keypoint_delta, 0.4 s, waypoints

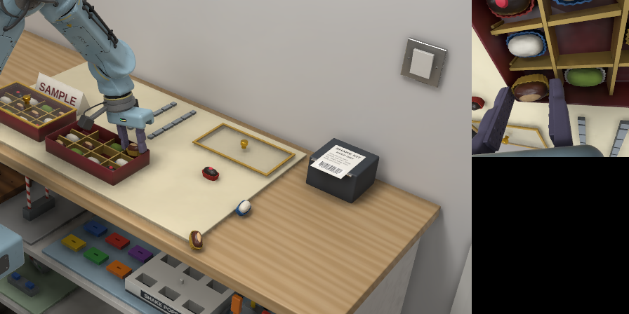R -173 916 1470, 18 97 -13, -80 23 55, 40. Camera 1850, 4 54 84, 100 -8 0

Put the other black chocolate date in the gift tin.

R500503501504500497496502502
